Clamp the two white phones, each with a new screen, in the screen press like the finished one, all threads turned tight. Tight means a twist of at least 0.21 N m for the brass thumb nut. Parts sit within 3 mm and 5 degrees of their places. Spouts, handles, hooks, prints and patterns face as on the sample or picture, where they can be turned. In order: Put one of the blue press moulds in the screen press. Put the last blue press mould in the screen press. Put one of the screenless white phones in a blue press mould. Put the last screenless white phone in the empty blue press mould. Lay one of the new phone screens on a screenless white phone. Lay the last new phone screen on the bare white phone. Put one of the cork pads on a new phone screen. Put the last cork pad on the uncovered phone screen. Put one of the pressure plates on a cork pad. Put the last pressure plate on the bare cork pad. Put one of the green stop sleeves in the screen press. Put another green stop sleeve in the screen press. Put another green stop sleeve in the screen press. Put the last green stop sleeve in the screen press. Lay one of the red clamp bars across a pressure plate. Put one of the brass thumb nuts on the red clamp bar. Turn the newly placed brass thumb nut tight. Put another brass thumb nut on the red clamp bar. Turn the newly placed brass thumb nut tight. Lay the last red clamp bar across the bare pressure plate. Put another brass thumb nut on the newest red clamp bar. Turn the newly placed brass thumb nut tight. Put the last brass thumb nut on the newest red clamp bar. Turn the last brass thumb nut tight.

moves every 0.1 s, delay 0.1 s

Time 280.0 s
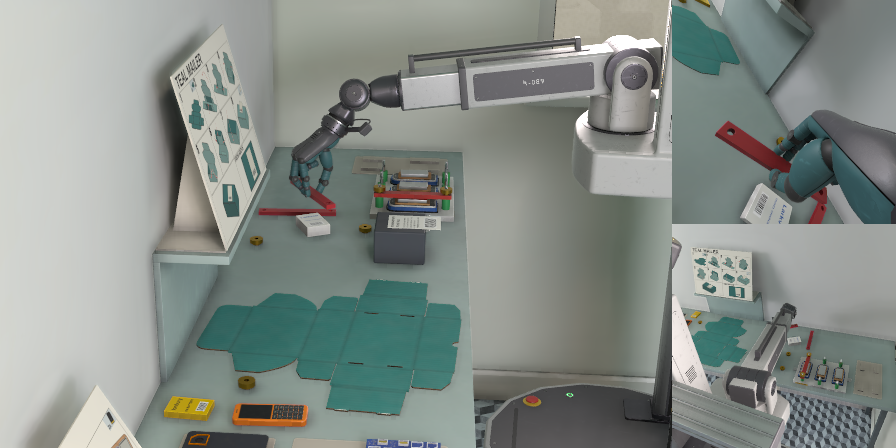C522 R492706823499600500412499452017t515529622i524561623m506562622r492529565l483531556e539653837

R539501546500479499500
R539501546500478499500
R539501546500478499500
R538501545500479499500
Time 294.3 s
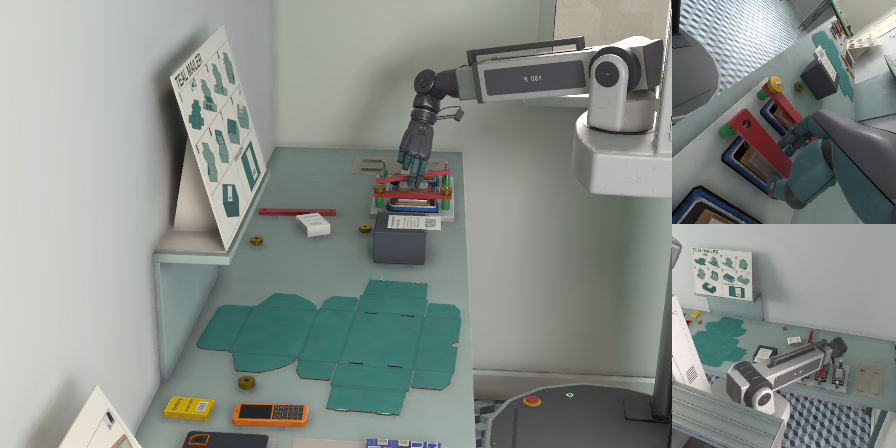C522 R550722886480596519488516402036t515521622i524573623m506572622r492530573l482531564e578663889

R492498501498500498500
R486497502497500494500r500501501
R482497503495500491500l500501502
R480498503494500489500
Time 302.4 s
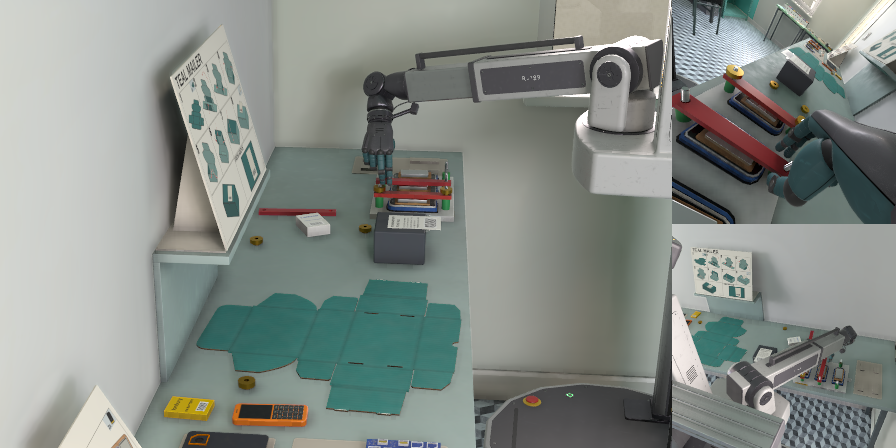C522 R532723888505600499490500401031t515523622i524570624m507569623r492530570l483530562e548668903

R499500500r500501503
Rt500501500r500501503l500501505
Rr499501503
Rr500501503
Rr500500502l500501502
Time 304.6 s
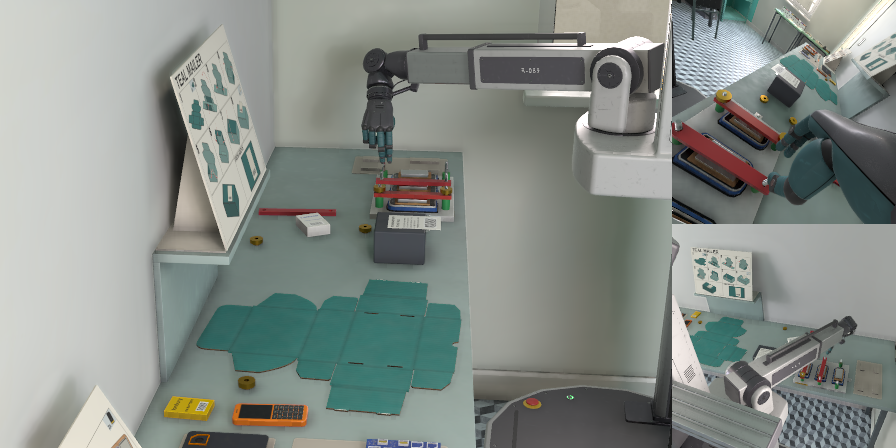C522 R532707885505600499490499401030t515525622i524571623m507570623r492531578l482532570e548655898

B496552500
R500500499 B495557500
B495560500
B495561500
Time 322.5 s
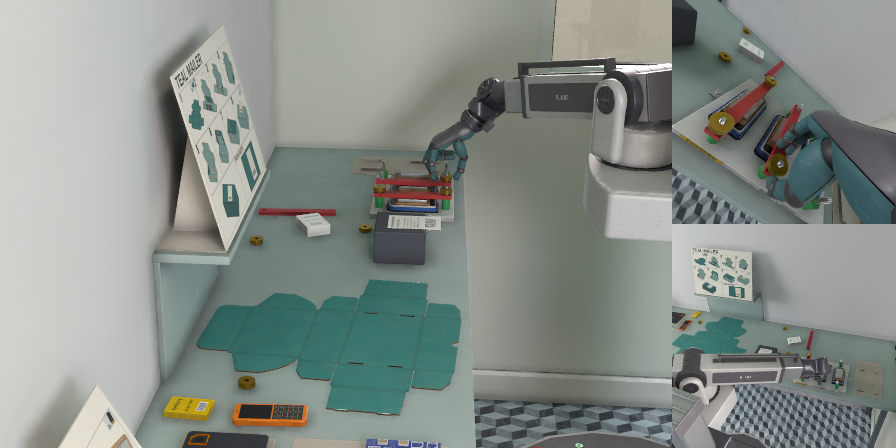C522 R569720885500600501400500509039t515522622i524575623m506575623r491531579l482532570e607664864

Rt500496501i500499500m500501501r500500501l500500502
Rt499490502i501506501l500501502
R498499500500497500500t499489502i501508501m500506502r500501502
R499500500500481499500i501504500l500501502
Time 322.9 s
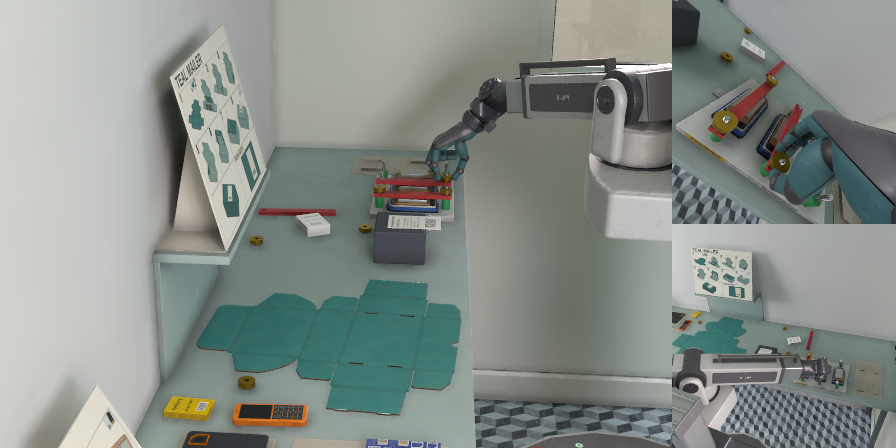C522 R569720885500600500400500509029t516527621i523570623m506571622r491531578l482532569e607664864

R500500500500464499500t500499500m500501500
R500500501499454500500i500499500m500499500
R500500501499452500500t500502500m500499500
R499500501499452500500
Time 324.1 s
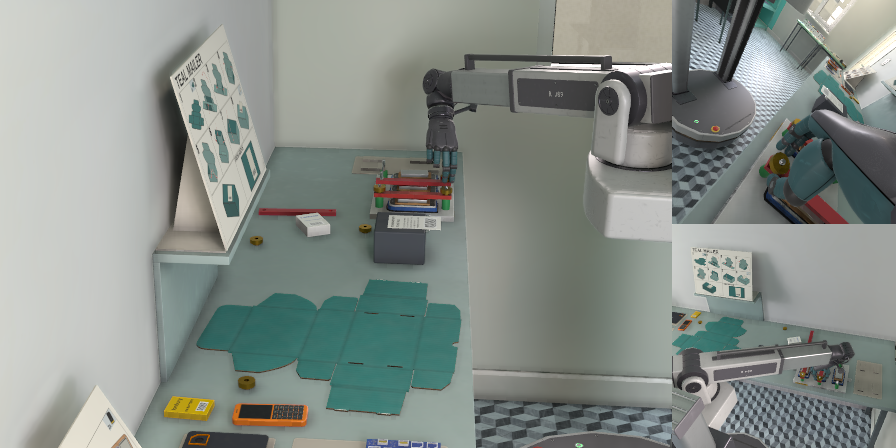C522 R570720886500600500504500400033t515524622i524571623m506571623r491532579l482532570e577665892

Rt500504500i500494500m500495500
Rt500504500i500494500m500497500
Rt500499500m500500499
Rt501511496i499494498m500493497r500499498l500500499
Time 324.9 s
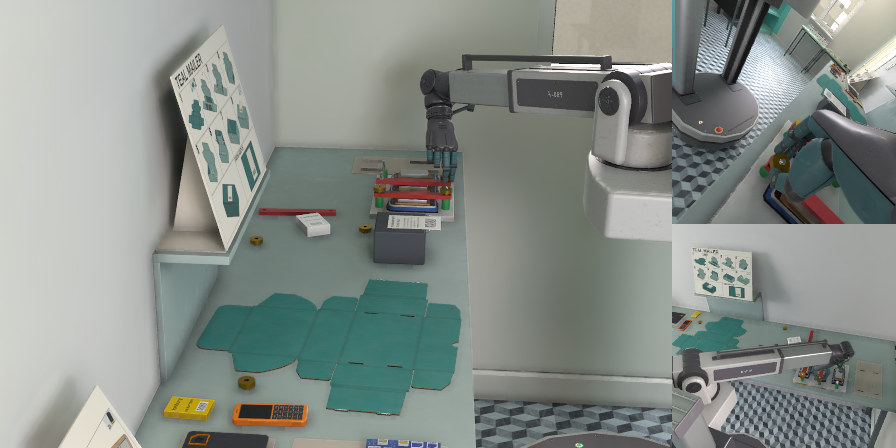C522 R570720886500600500506500400020t515530621i524564623m506566623r491531576l482532567e576666892

Rr500499496l501500496
Rr500499496l501499496
Rr500499496l500499496
R499500500500503500500r500499496l500500496
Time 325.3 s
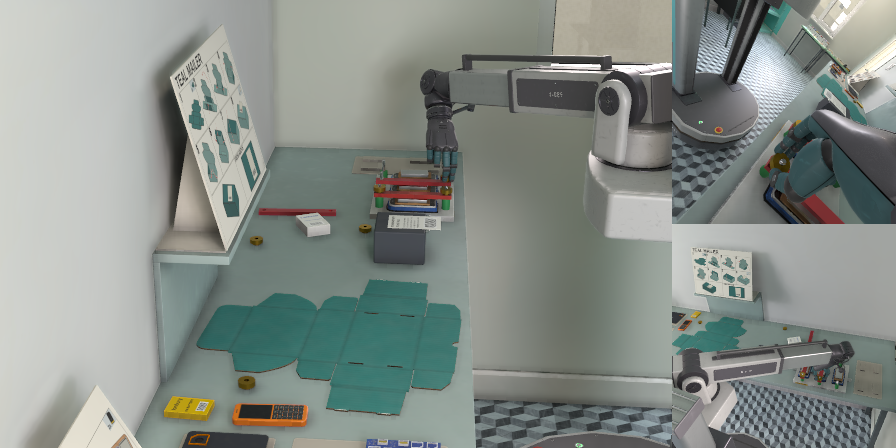C522 R570720886500600500506500400020t515530621i524564623m506566623r491529571l484531561e576666892

R499500499500516500500r500499496l500500497
R499500499501531500500r500499496
R499500499501540500500r500500496l500500499
R499500499500542500500
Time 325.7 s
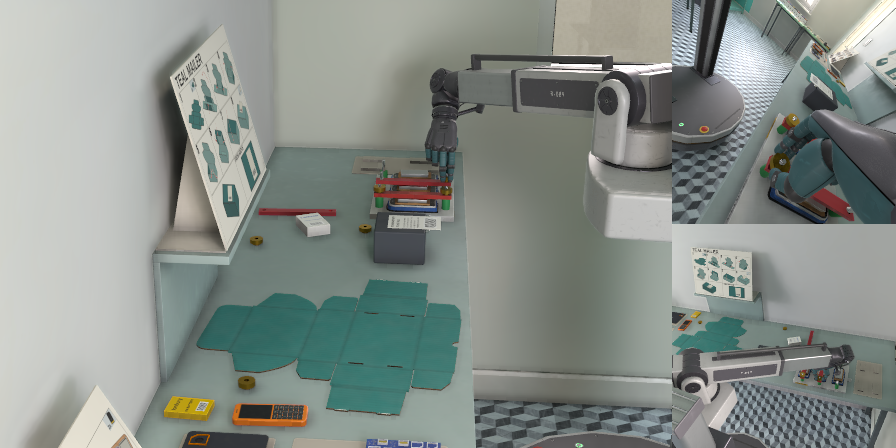C522 R570720885501600500469501405020t516530622i524564623m505566623r492528567l483531557e585665891

R499500499500541500500t501523491i498488497m500487495r500500497
R498500499500540500500t502526489i498486496m500486494r500500497
R498500499501541500500t501520492i498489497m500489496r500500497l501500500
R498500500501541500500
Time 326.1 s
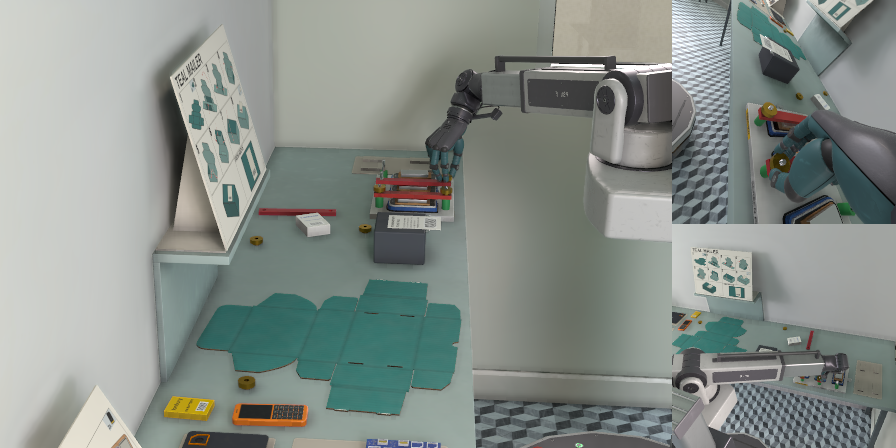C522 R570720885501600499426500433020t515530622i524563623m506566623r492528565l483531557e596665886

R498500500501541500500t502522491m500488495
R498500500501541500500t502521492i499490498m500489496
R498500500501541500500
R498500500501541500500l500500501
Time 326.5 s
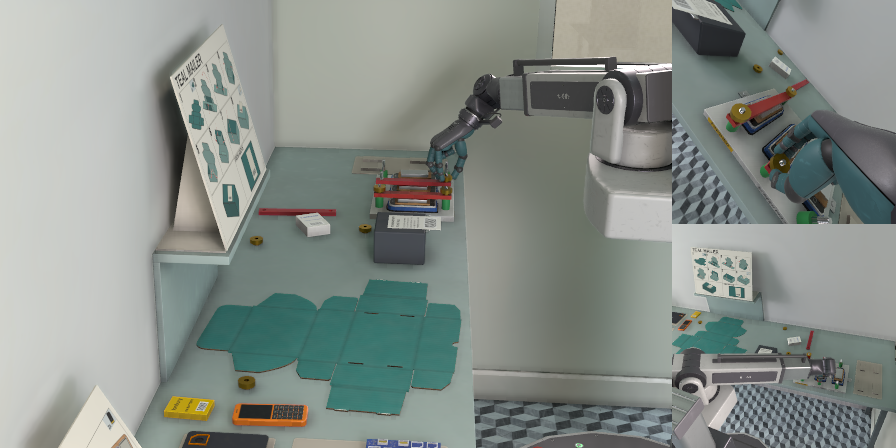C522 R569720885501600499401501486020t514529622i524563623m507566623r492528565l483531556e605664872

R498500501501541500500
R499500501501541500500t505523491m499487495
R499500501501541500500t507526490i497490497m499485494
R499500502501539500500t509529487i497488496m498483493
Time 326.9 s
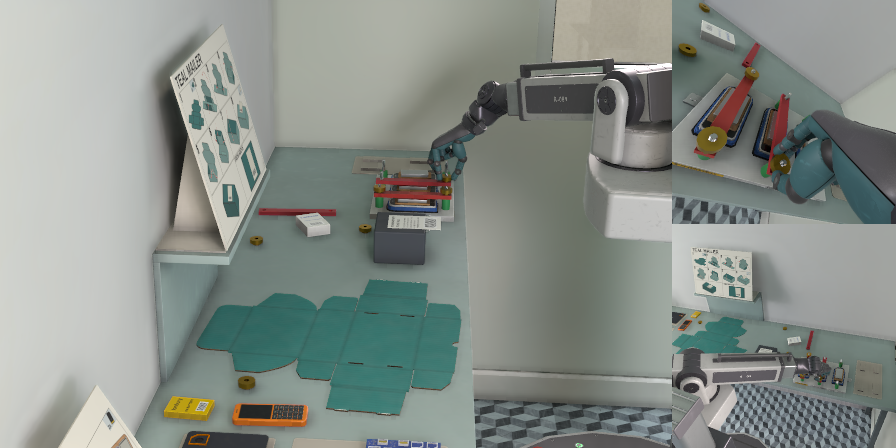C522 R569720885500600499410501543020t511530621i525561623m507567623r492529564l483531556e606664857

R499500502501526500500t510530487m498482492
hold
Rt511530486
hold
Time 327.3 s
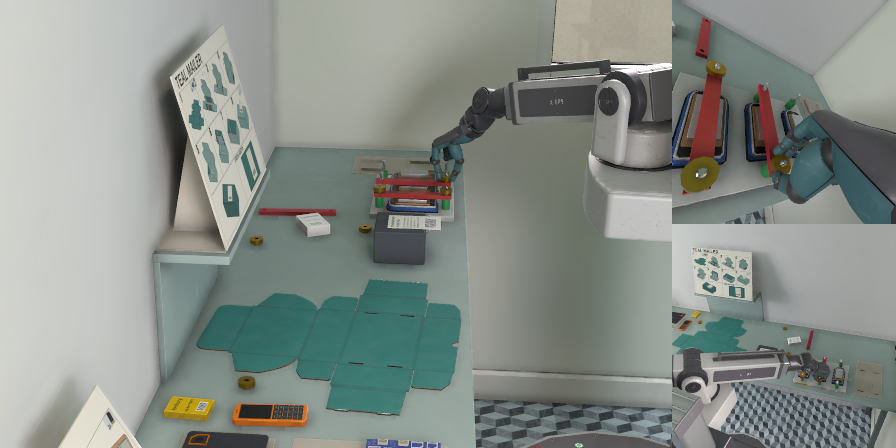C522 R569720885500600500426500568019t511530621i524561622m507567623r492529564l483531556e604664848

hold
Rt512530486
hold
hold
R499500500500500500500
Rt512530486i497488496m498482492
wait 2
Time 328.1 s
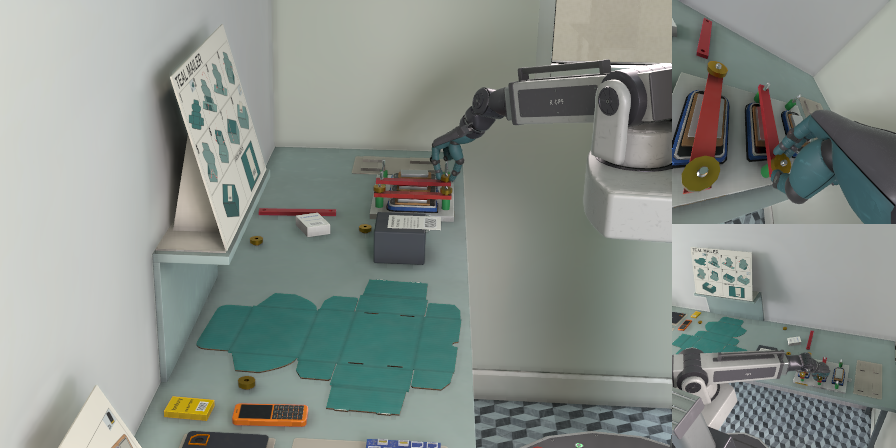C522 R569720885499600500426499567019t514530621i524561622m507567623r492529564l483531556e604664848

R499500500500500500500
hold
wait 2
Rt510526489i498490497m499484494
R500500501500501499500t504511497i499496499m499493498r500500499
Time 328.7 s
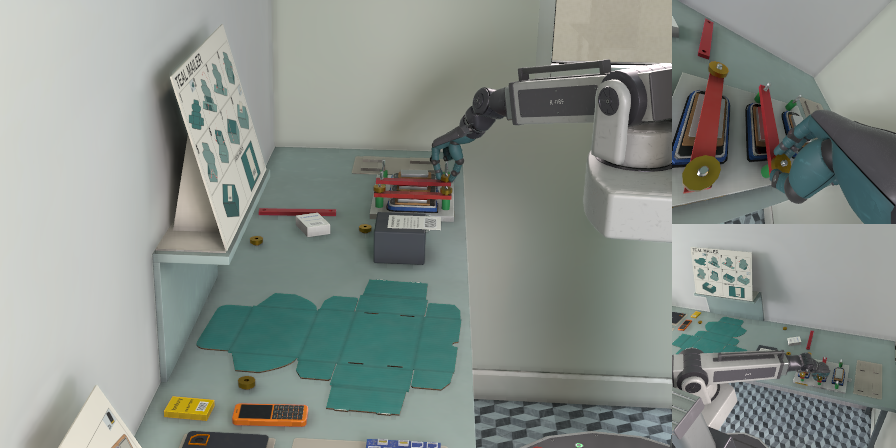C522 R569720885499600500425499567019t514530621i524561622m507567623r492529564l483531556e604664848

R500499502500502499500t500499500i500501500m500501500r500500501l500500501
R500499502r500500499l500500499
Rm500501500r500500499l500500499
R500500501t500500499i499500500r500500499l501500500
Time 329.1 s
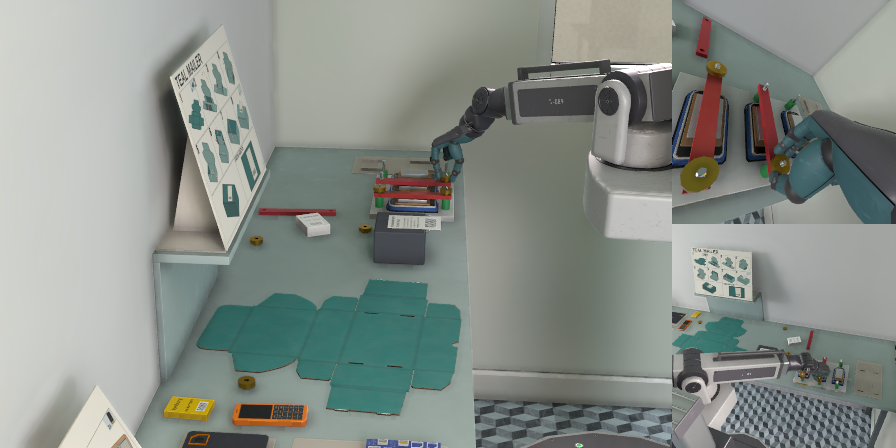C522 R569719885500600500426500568024t514527622i524563623m507569623r492528565l483531556e604663848

Rt500499500i500501500m500502500l500500501
Rt501494500i500506500m500505500r500500503l500500503
Rt501491500i500512500m500508500r500501506l500500505
Rt501494500i499513500m500505500l500501510
Ri500507500l500500506
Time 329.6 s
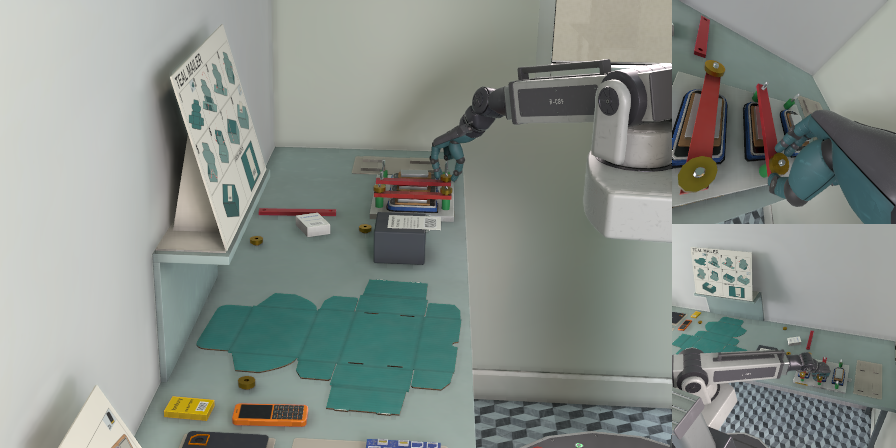C522 R569719885500600500426500568034t514522622i524569623m507573623r492529567l483531558e604663848

Ri500501500m500499499r499501504l500501505
Ri500498500
Rt500501500r500501503l500501502
Rr500501503l500501502
Rr500501503l500501502
Rr500501503l500501505
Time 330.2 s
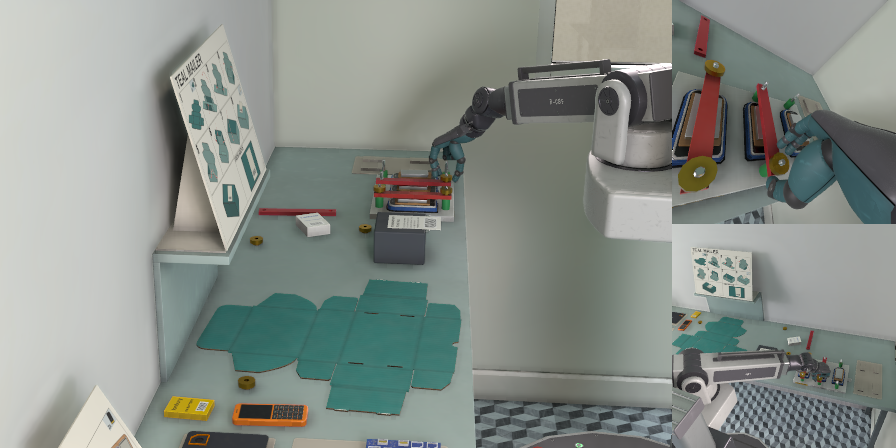C522 R569719885500600500426500568040t515520622i524575623m507575622r492531576l482532566e604663848

hold
Rl500500502
R499500500500499499500l500500502
R499500500499483499500t500501500l500500501
R499501500499463500500t501511498i500496500m499495499r500499498l501500499
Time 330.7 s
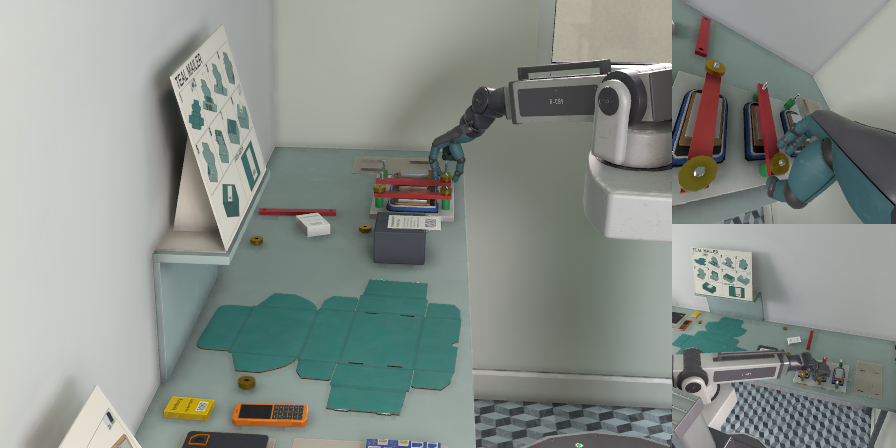C522 R569719885501600500425500566040t515520622i524575623m507575622r492531578l482532570e604663848

R500501501499451501500t500502500i500499500m500499500r499500500l500500501
R500500501499448501500t501507499i500497500m500497500r500500499l501500500
R500500501499448501500t500496501i500500501m500501501r500500501l500500501
R499500500499448500500i500500501
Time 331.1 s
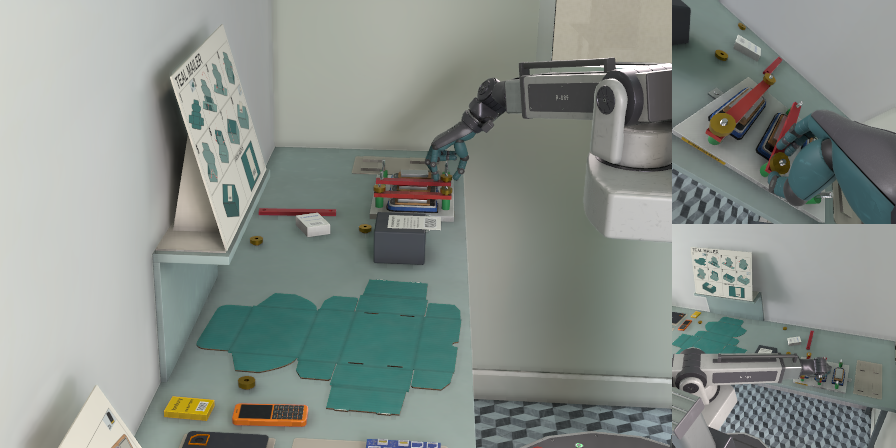C522 R569720885501600500400501504031t515526621i524573623m507572622r491531578l482532570e607664863

R500500501499448500500i500501500
R500499501499449500500t500500501i500494499m500499500
R499499501499464500500t500504500i500490499m500496500
R499500500499484500500t500505500i500493500m500495500r500500499
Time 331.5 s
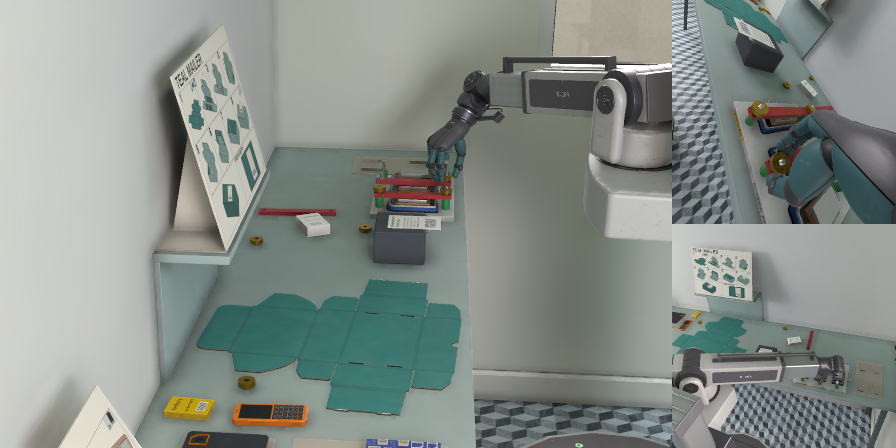C522 R569720885500600500422501438033t515523622i524570623m506572623r492531579l482532570e600665881

Rt500505500i500495500m500495500
R499500500t500505500i500501500m500495500
Rt500499500m500495500
R499500500t501508498i499493499m500496499r500500499
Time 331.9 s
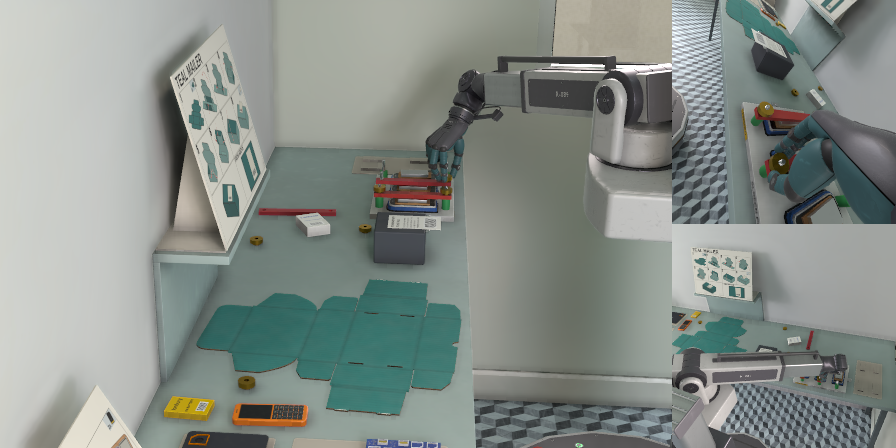C522 R569720885500600500426500432025t515527623i524567623m506567623r492531578l482532570e597665885

Rt502519493i498487497m500492496r500499496l501499497
Rt502520493l502499496
Rt502522492i498487497m499490496r500499496
Rr500499496l502500496
Rr500499496l501499496
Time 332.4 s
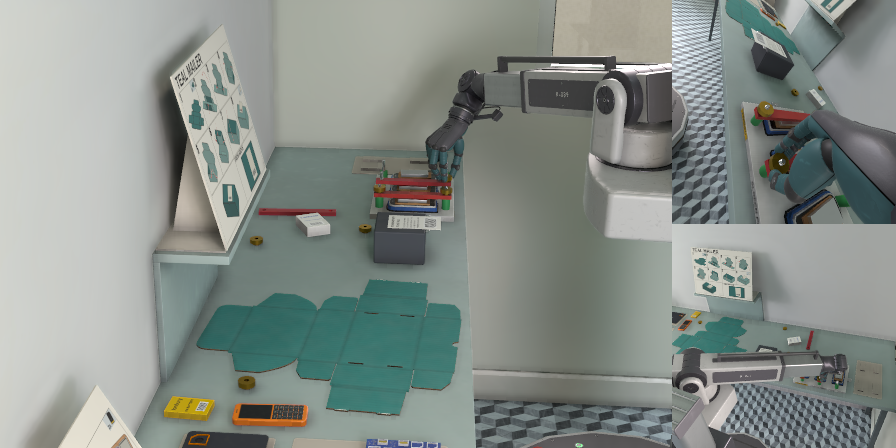C522 R569720885500600500426500432022t515529622i524565623m506566622r492530575l483531566e597665885

Rt503521492r500499496
R499500500500501500500r500499496l501499496
R499500500500513500500m500491497r500499496
R498500500500529500500
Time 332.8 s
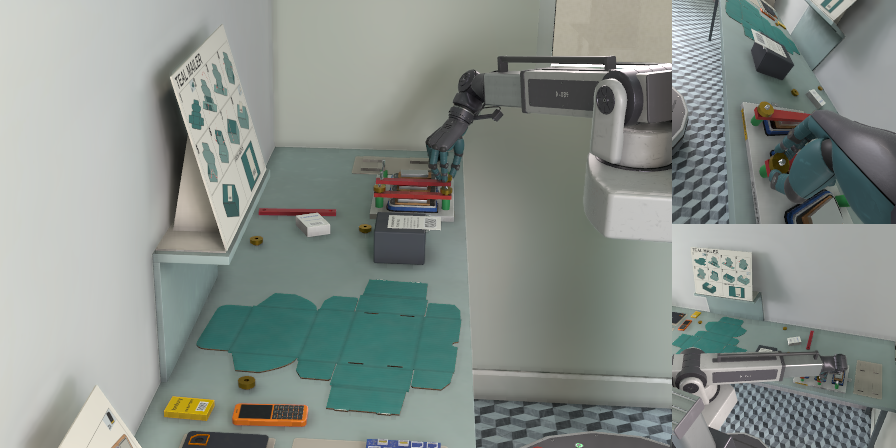C522 R570720885500600500426500433021t514529622i524565623m505565622r492529571l483530562e597665884

R498500499501539500500r500499496l500500498
R498500499501541500500t506524491i498486497m500490496r500499496
R498500499501541500500t509527489i498485496m500488495r500500496
R498500501501542499500t508529487i498486496m500485493l500501499
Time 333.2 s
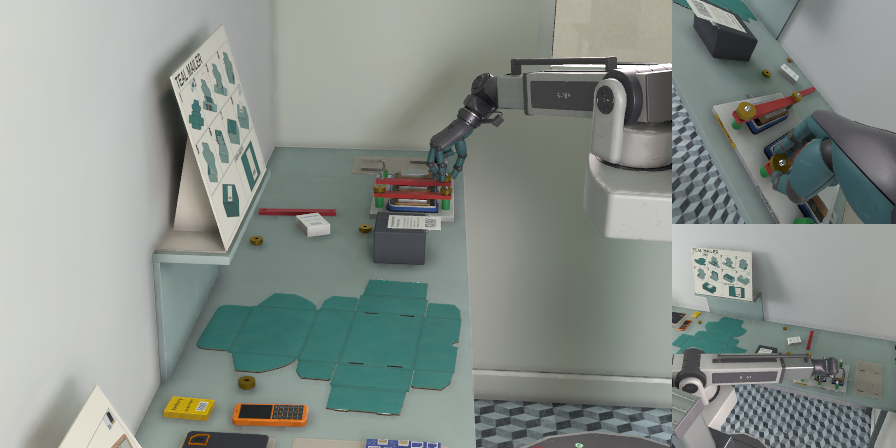C522 R569720885500600499402500482020t512529621i524561623m506566623r492528567l483530558e606664869

R498500502501542499500t509530487m499484493r500500497
R498500503501541500500i497490497r500500497
R498499502501533500500t514529487m498482492l501501500
R498499503501523500500
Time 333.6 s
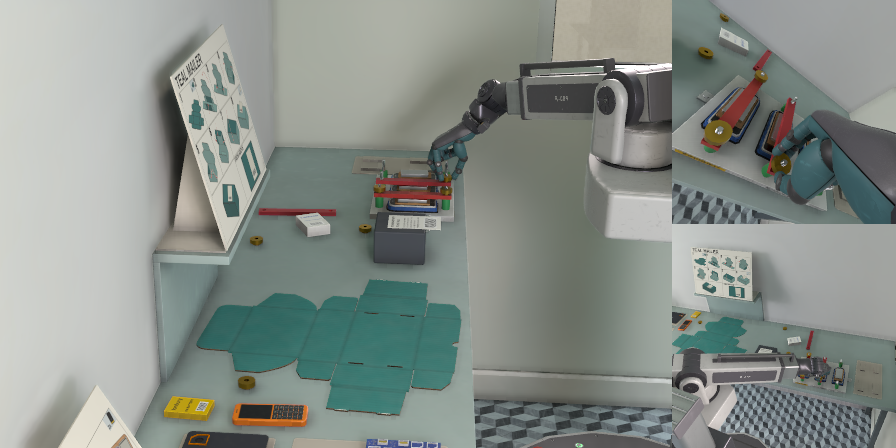C522 R569720884501600499405501532018t508530621i525559622m506567623r492528565l483531557e606664858

R498500503501516500500t517529487i496489497r499501498
R500500500500497500500
Rt519530486m501484493
hold
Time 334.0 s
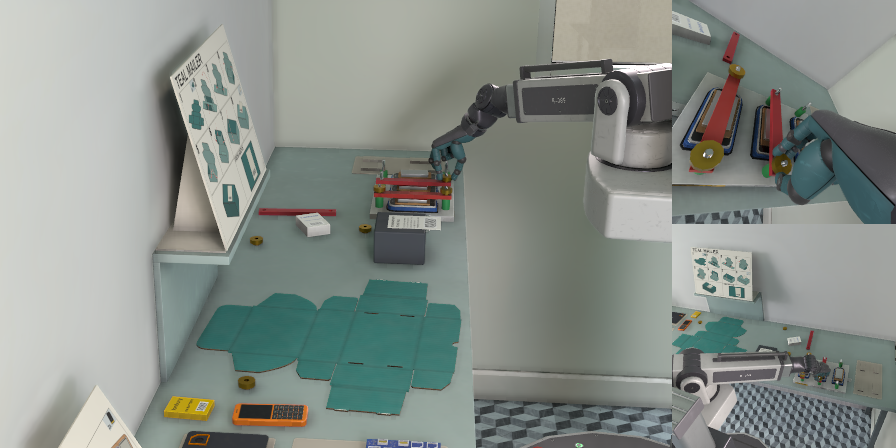C522 R569720884500600499411500546018t507530621i525559622m504567622r492529564l483531556e606664854

R499500501t519530486i496488496
hold
Rt515523491i497490497m499487495r500500499
Rt505508498i499496499m500495498l500500501
Rt499500500i500499500m500501500r499500500l500500499
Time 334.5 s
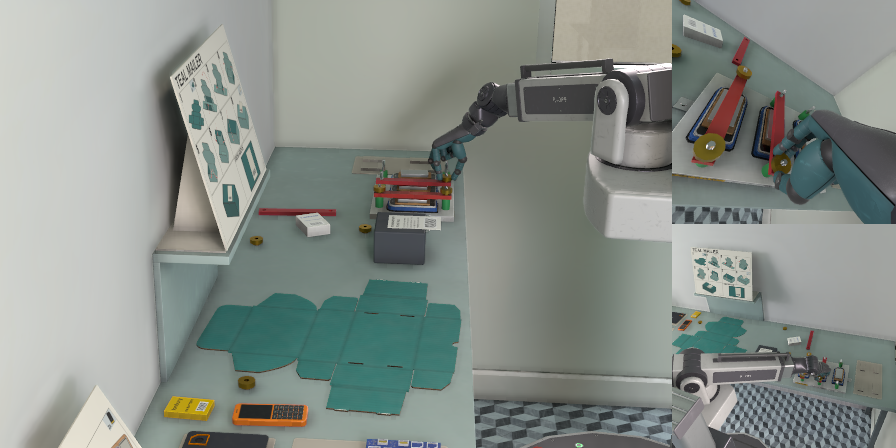C522 R569720884500600499411501545019t509530621i525560622m506567623r492529564l483531556e606664854

Rt499500500i500501500r499500500l501500500
Rt500500499r500500499l501500500
Rt501500499i499501500m500501499r501500500
Rt501498499i499503500m500503499
Rt503494500i500508500m500507500r500500503l500500502
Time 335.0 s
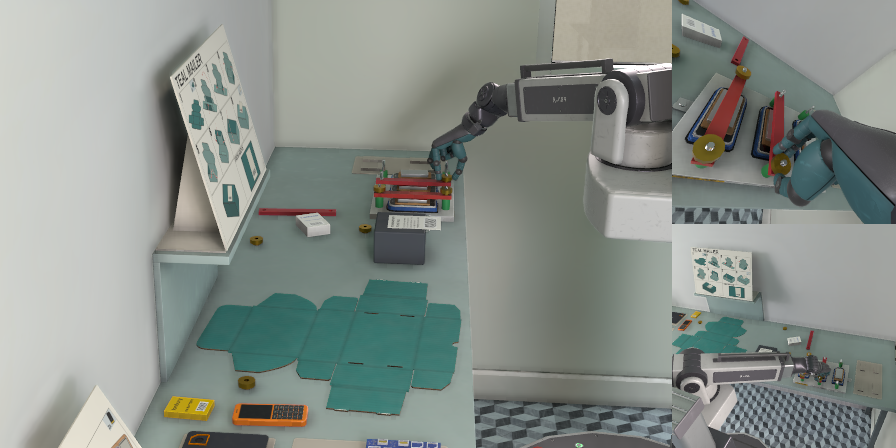C522 R569720884500600499411501546024t507527621i525563623m506569622r492529564l483531556e606664854

Rt506491501i500514500m500509501l500500508
Rt506493501i498513499m500508501r499501509l500499508
Rt504497501i498507500m500504500r499501506l500500506
Ri499501500m500501500r499501504l500500506
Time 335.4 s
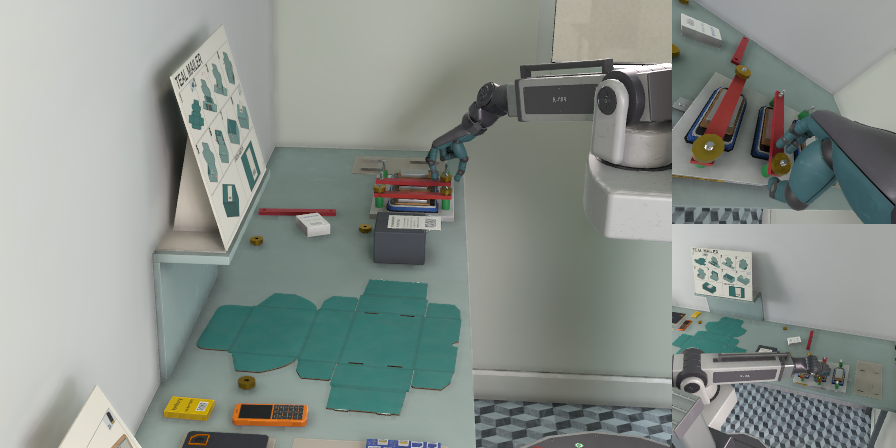C522 R569720885500600499411501546043t513519621i524576623m506579623r492529571l483531563e606664854

Rt501501500i500498500m500498500r500501503
Rm500497500r500501503l500500504
R499499500m500497500r500501503l500501502
Rm500498500r499501503l500501502
Rl500501502
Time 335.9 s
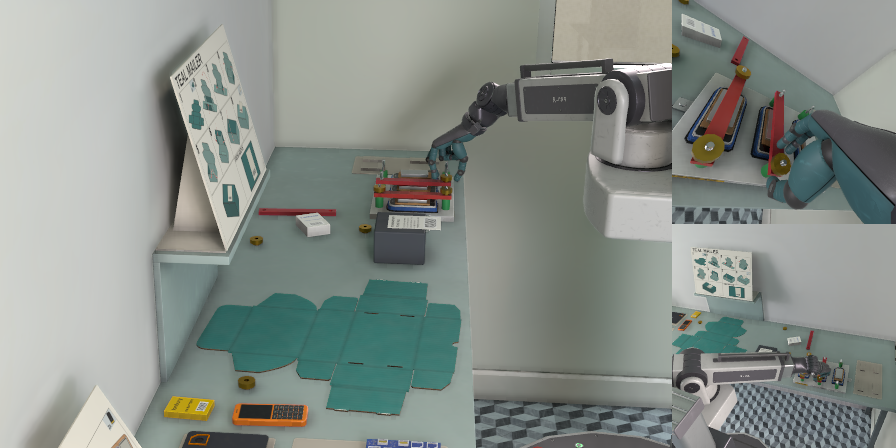C522 R569719885500600499411501546040t514520622i524575623m506576623r491531577l482531568e606663854

Rm500499500l500501502
Rl500501502
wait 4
R498501499
hold
R499500500
hold
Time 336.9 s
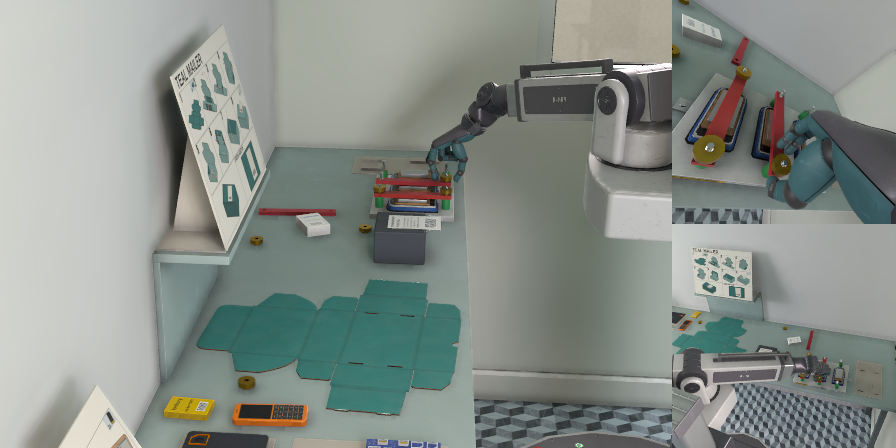C522 R569720884500600499411501546040t514520622i524575623m506575623r491531578l482532570e606663854

R498495503
R494487509
R492474511t501499500i500501500m500501500
R491461509500497500500
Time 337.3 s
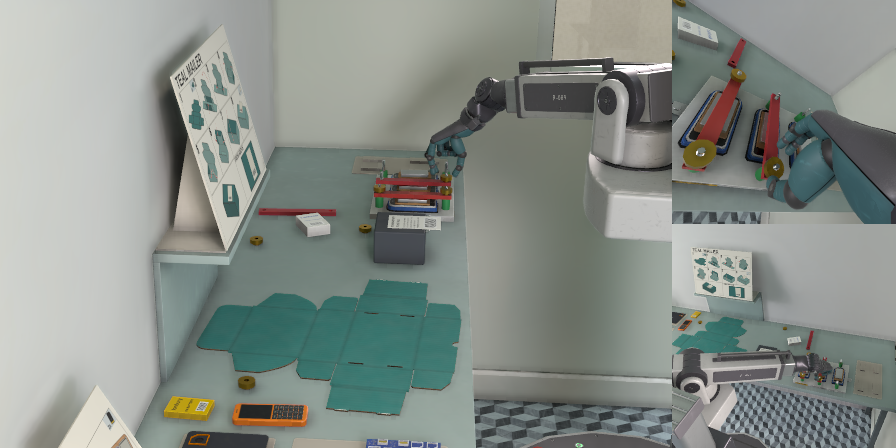C522 R568716887500600499411501546040t514520622i524575623m506575623r491531578l482532570e605662856

R489453502500495500500
R485450496500494500500
R480456486500494500500
R475464476500493500500
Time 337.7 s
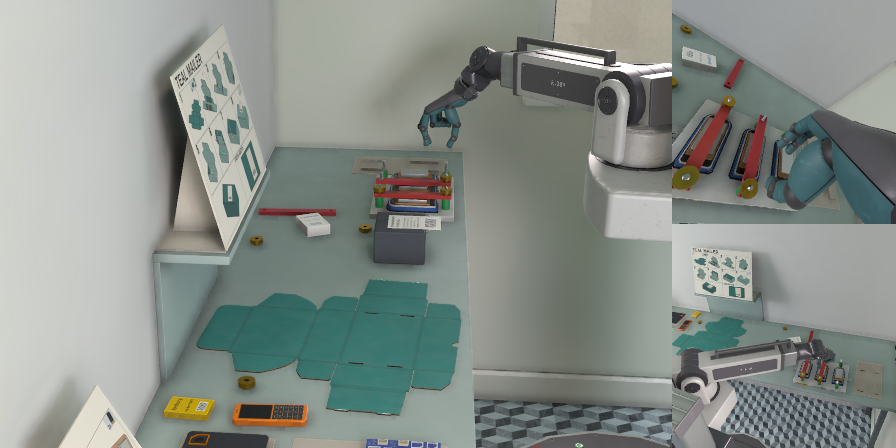C522 R563696887500600499408501540042t515519622i524576623m506576623r491531578l482532570e602647858

R471475467500492500500
R467485463500491500500
R465493460500491500500
R463497457499491500500
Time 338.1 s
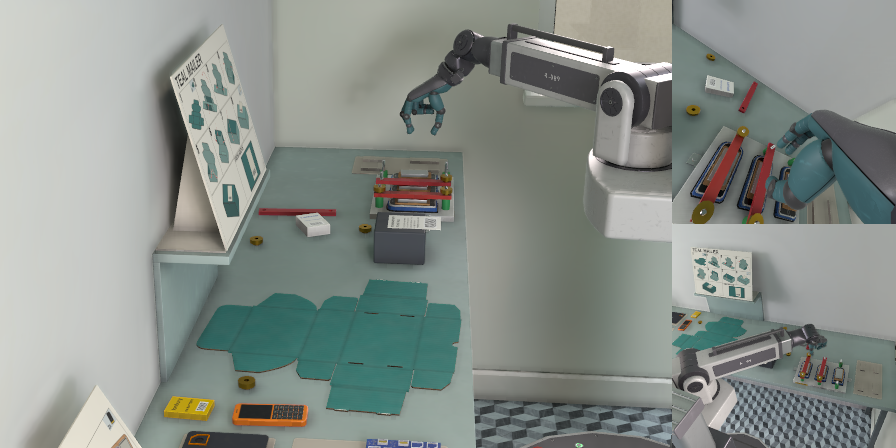C522 R551687873501600500404501529042t515519622i524576623m506576623r491531578l482532570e593637850

R464499454499491501500
R464500452499491501500
R465501449500491501500
R464501447500490500500
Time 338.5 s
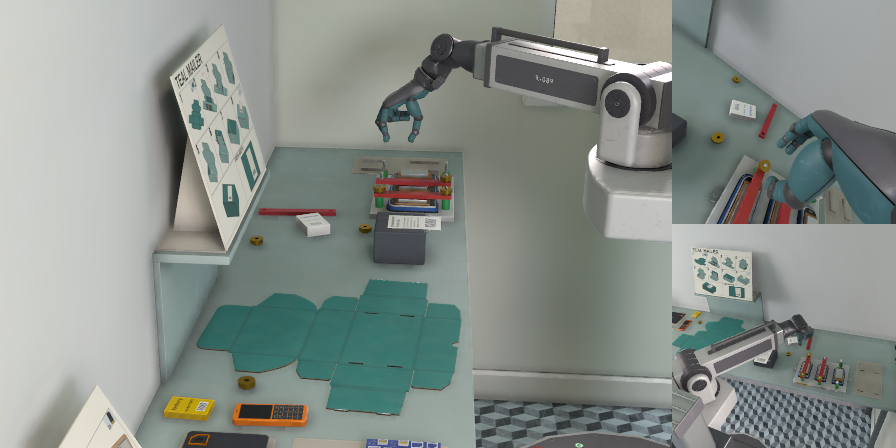C522 R536686854501600499401501516042t515519622i524576623m506576623r491531578l482532570e582637838

R464500444500490500500
R464500442499490501500
R467500440499490501500
R469501438499490501500
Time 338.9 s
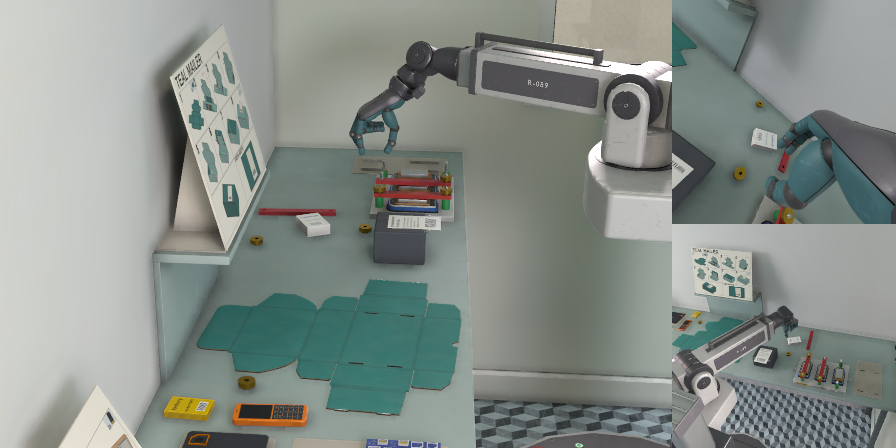C522 R521686831501600500400501502042t515519622i524576623m506576623r491531578l482532570e570637822

R472501435499490501500
R474501433499491500500
R478500432499491500500
R481500431500491501500
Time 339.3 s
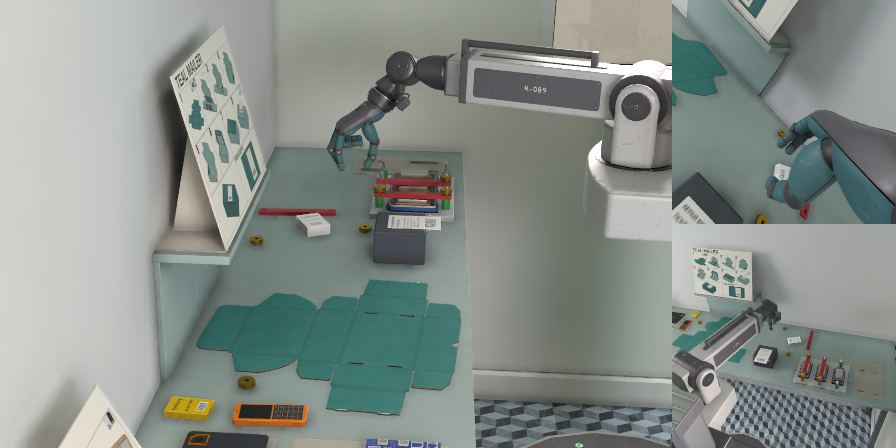C522 R509687800501600500401501487042t515519622i524576623m506576623r491531578l482532570e558637799

R485500431499491501500
R488501431499492501500
R490500433499493500500
R492500434499493500500
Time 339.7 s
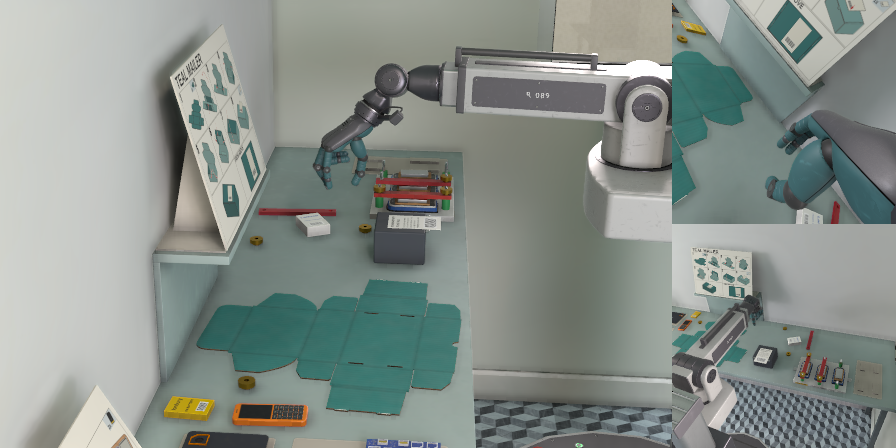C522 R504687775500600501403501477042t515519622i524576623m506576623r491531578l482532570e555637783

R493500435499493500500
R495501436499494501500
R498501439499496501500
R501500442499498500500
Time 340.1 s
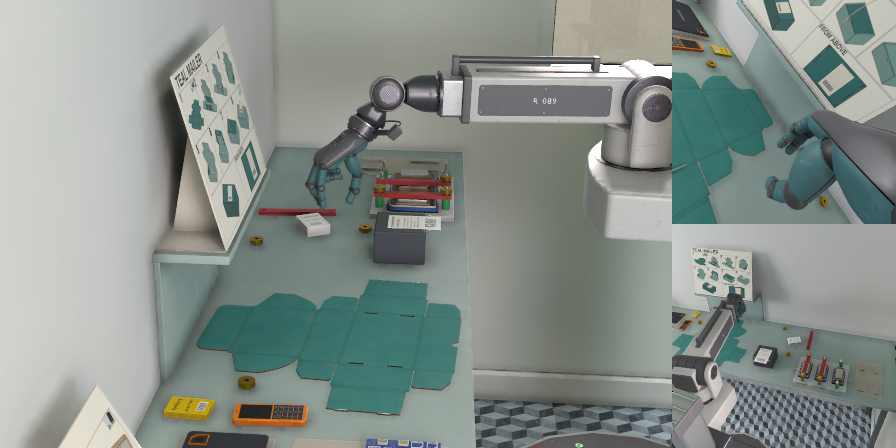C522 R501687747500600501405501468042t515519622i524576623m506576623r491531578l482532570e551637763

R501500443
R500500445
R499500447
R499500449
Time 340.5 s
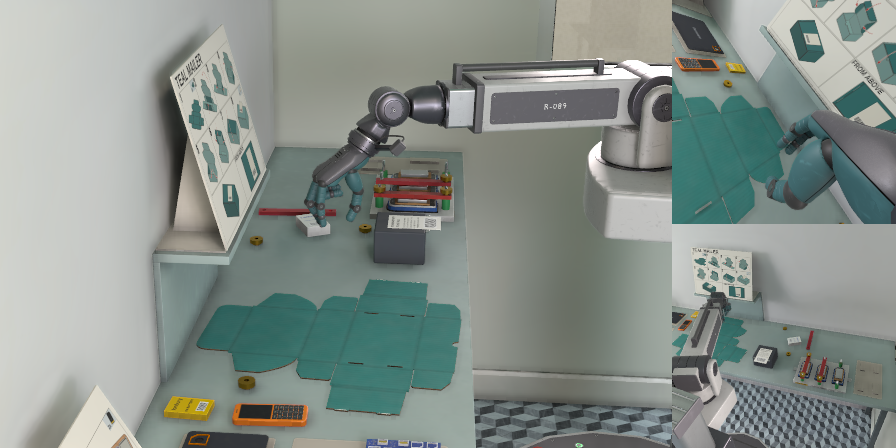C522 R502687721501600501406501467042t515519622i524576623m506576623r491531578l482532570e550637740

R498500450
R496500450
R494500451
R492500451
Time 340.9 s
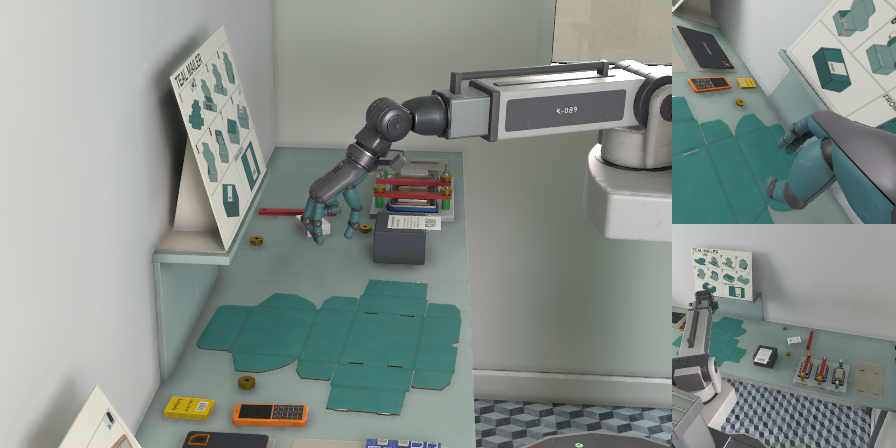C522 R500687699501600501406501467042t515519622i524576623m506576623r491531578l482532570e548637722

R490500452
R488500451
R485501451
R482504451
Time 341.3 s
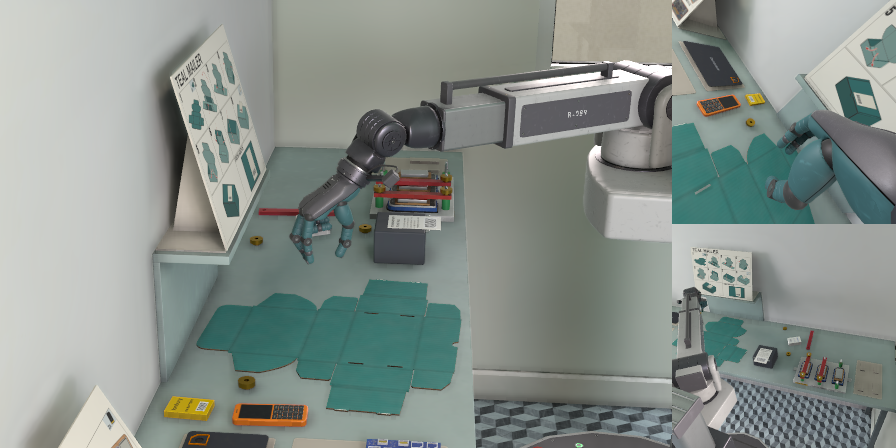C522 R496687681501600501406501467042t515519622i524576623m506576623r491531578l482532570e543637708

R478510453
R475517457
R471525463
R469532470
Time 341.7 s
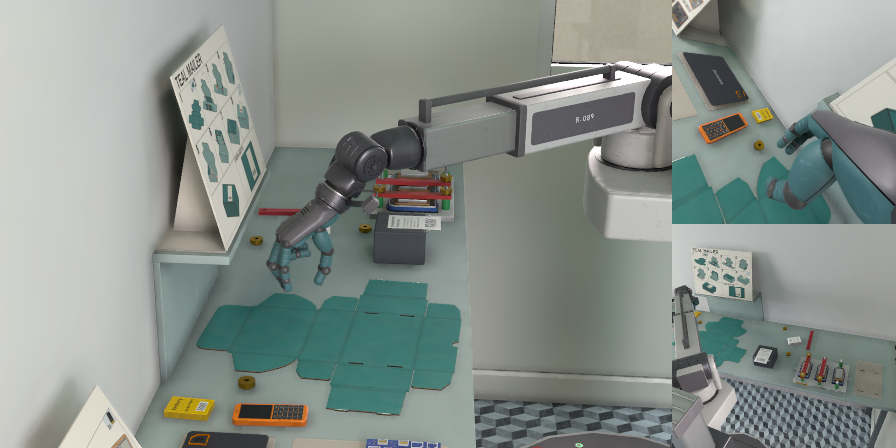C522 R487692662501600501406501467042t515519622i524576623m506576623r491531578l482532570e534640690

R468539480
R468543490
R469545497
R471544502
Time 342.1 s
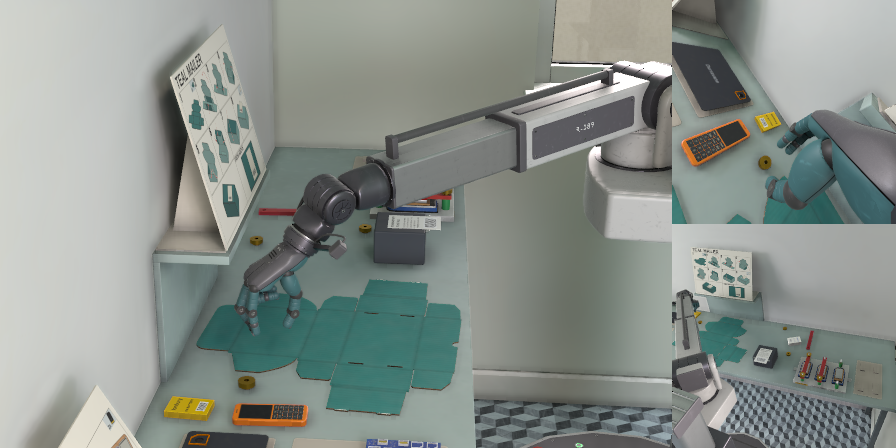C522 R474709654501600500406501467042t515519622i524576623m506576623r491531578l482532570e521654680

R477537504
R483527503
R490516503
hold
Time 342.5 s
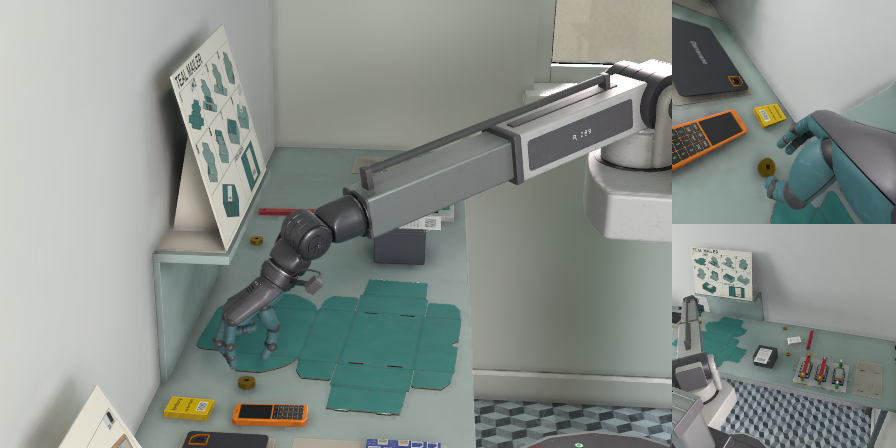C522 R464723654501600500406501467042t515519622i524576623m506576623r491531578l482532570e510669680

hold
hold
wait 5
R500505500
R500512499500499501500
